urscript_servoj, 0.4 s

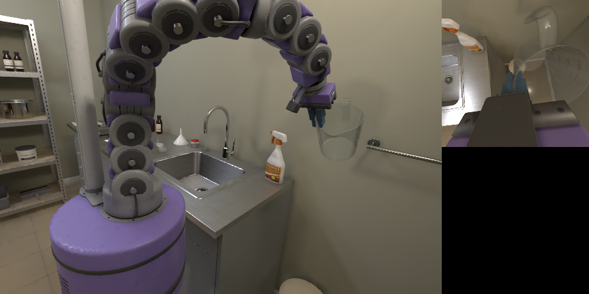R joints 24 1 23 22 -30 17 -32, 467 -321 407, 62 -5 -78, 1 -100 7, 7. Torso joints 161. Base. Camera -196 -544 515, 70 65 -31, 69 -72 6
servoj([0.4163, 0.0176, 0.3944, 0.3899, -0.5164, 0.3013, -0.5618])
rq_move(236)
set_torso([0.161])
set_base([0.000, 0.000, 0.0000])

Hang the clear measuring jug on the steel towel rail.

servoj([0.4190, 0.0162, 0.3923, 0.3924, -0.5167, 0.2990, -0.5585])
rq_move(255)
set_base([0.000, -0.076, 0.0000])
